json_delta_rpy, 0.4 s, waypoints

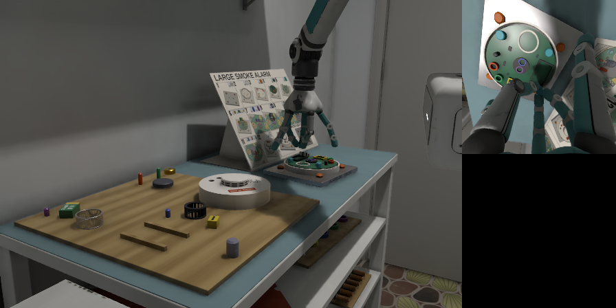R 459 -506 75, 0 1 -100, 65 -76 -1, 9, tips 0 -12 146, 95 -31 143, 8 11 146, -7 10 146, -89 -29 145. Base. Camera 187 655 326, 38 -90 -23, -92 -39 0

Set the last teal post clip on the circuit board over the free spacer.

{"arm": {"position": {"x": -17.6, "y": -23.8, "z": -13.5}, "rotation": {"roll": -0.7, "pitch": 0.3, "yaw": -1.8}, "grip": 0.00, "thumb": {"thumb_x": 0.0, "thumb_y": 8.7, "thumb_z": -4.7}, "index": {"index_x": 4.5, "index_y": -1.4, "index_z": -3.8}, "middle": {"middle_x": -4.6, "middle_y": -5.2, "middle_z": -4.2}, "ring": {"ring_x": 4.7, "ring_y": -6.4, "ring_z": -3.4}, "little": {"little_x": 0.4, "little_y": 0.0, "little_z": 0.2}}, "base": {"forward": 0.2, "left": 0.2, "turn_left": 0.0}}
